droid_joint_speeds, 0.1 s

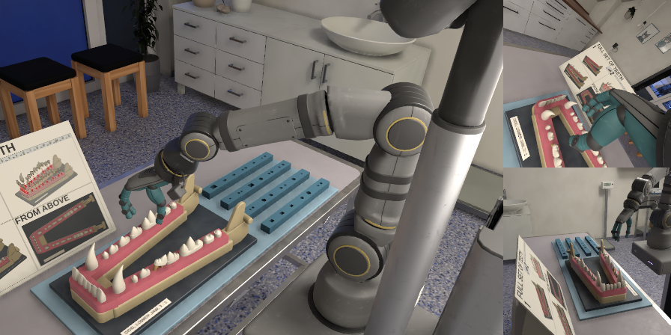R joints -10 -10 21 120 -5 32 13, 399 216 1057, 1 0 -100, 92 38 1, 45, tips 12 10 104, 20 68 105, 6 68 106. Torso joints 536. Base. Camera -155 629 1608, 51 -67 -54, -77 -63 7

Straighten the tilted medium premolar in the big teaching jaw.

[0.01, -0.06, 0.01, 0.06, 0.03, 0.00, -0.02, 0.44, 0.000, 0.000, 0.000, 0.000, 0.000, 0.000, 0.000, 0.000, 0.000, 0.000, 0.000, 0.000, 0.00]
